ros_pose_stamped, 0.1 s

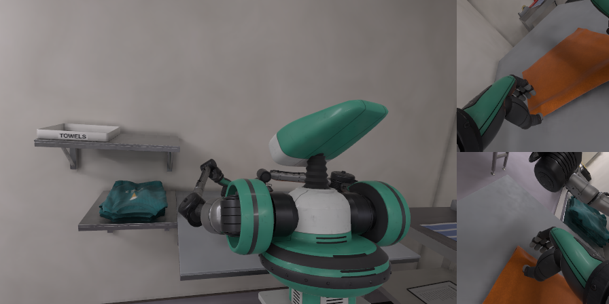R 415 97 871, -1 -11 -99, -1 99 -11, 44, tips 15 17 124, 21 76 126, 4 76 126, -13 77 122, -28 79 109. L 631 91 872, 0 -12 -99, 0 99 -12, 44, tips 15 -18 124, 21 -76 125, 4 -76 125, -13 -77 122, -27 -79 109. Base. Camera -509 410 1354, 95 -24 -19, -22 -97 9
right_pose: {position: {x: 0.4149, y: 0.0973, z: 0.8709}, orientation: {x: 0.002, y: -0.998, z: 0.057, w: 0.005}}
right_gripper: {position: 0.0438}
right_thumb: {thumb_x: 0.0152, thumb_y: 0.0173, thumb_z: 0.1242}
right_index: {index_x: 0.0212, index_y: 0.0760, index_z: 0.1256}
right_middle: {middle_x: 0.0041, middle_y: 0.0761, middle_z: 0.1256}
right_ring: {ring_x: -0.0126, ring_y: 0.0766, ring_z: 0.1215}
right_little: {little_x: -0.0278, little_y: 0.0785, little_z: 0.1095}
left_pose: {position: {x: 0.6307, y: 0.0907, z: 0.8721}, orientation: {x: 0.002, y: 0.998, z: -0.058, w: 0.002}}
left_gripper: {position: 0.0435}
left_thumb: {thumb_x: 0.0148, thumb_y: -0.0176, thumb_z: 0.1243}
left_index: {index_x: 0.0210, index_y: -0.0759, index_z: 0.1253}
left_middle: {middle_x: 0.0038, middle_y: -0.0763, middle_z: 0.1254}
left_ring: {ring_x: -0.0128, ring_y: -0.0765, ring_z: 0.1215}
left_little: {little_x: -0.0271, little_y: -0.0787, little_z: 0.1092}
base: {forward: 0.0000, left: 0.0000, turn_left: 0.000}

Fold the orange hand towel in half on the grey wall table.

right_pose: {position: {x: 0.4145, y: 0.0955, z: 0.8565}, orientation: {x: 0.002, y: -0.998, z: 0.057, w: 0.006}}
right_gripper: {position: 0.0441}
right_thumb: {thumb_x: 0.0155, thumb_y: 0.0177, thumb_z: 0.1242}
right_index: {index_x: 0.0212, index_y: 0.0761, index_z: 0.1256}
right_middle: {middle_x: 0.0041, middle_y: 0.0762, middle_z: 0.1256}
right_ring: {ring_x: -0.0126, ring_y: 0.0768, ring_z: 0.1216}
right_little: {little_x: -0.0277, little_y: 0.0785, little_z: 0.1094}
left_pose: {position: {x: 0.6304, y: 0.0898, z: 0.8577}, orientation: {x: 0.002, y: 0.998, z: -0.058, w: 0.002}}
left_gripper: {position: 0.0433}
left_thumb: {thumb_x: 0.0149, thumb_y: -0.0173, thumb_z: 0.1243}
left_middle: {middle_x: 0.0039, middle_y: -0.0760, middle_z: 0.1254}
left_ring: {ring_x: -0.0127, ring_y: -0.0759, ring_z: 0.1215}
left_little: {little_x: -0.0272, little_y: -0.0782, little_z: 0.1092}
